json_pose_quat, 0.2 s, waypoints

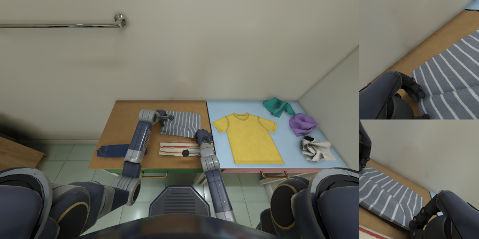R 435 -103 808, 45 10 -89, 89 -12 43, 0, tips 15 35 125, 24 45 124, 7 48 125, -10 43 56, -22 42 51. L 546 105 797, -1 -9 -100, -100 9 0, 28, tips 15 -25 125, 24 -69 126, 6 -69 126, -10 -40 66, -21 -39 60. Base. Head 0 54. Camera 105 0 1448, 58 0 -81, 0 -100 0
{"right": {"position": [0.435, -0.103, 0.808], "rotation": [0.117, 0.720, 0.653, 0.203], "gripper": 0.000, "thumb": [0.015, 0.035, 0.125], "index": [0.024, 0.045, 0.124], "middle": [0.007, 0.048, 0.125], "ring": [-0.010, 0.043, 0.056], "little": [-0.022, 0.042, 0.051]}, "left": {"position": [0.546, 0.105, 0.797], "rotation": [0.032, 0.674, -0.737, 0.029], "gripper": 0.028, "thumb": [0.015, -0.025, 0.125], "index": [0.024, -0.069, 0.126], "middle": [0.006, -0.069, 0.126], "ring": [-0.010, -0.040, 0.066], "little": [-0.021, -0.039, 0.060]}, "base": [0.000, 0.000, 0.000], "head": [0.002, 0.951]}

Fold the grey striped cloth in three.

{"right": {"position": [0.435, -0.104, 0.808], "rotation": [0.116, 0.720, 0.653, 0.204], "gripper": 0.001, "thumb": [0.016, 0.048, 0.121], "index": [0.022, 0.042, 0.123], "middle": [0.006, 0.043, 0.122]}, "left": {"position": [0.543, 0.105, 0.807], "rotation": [0.026, 0.677, -0.734, 0.035], "gripper": 0.031, "thumb": [0.015, -0.024, 0.125], "index": [0.024, -0.069, 0.125], "middle": [0.006, -0.071, 0.126], "little": [-0.021, -0.039, 0.059]}, "head": [-0.001, 0.951]}
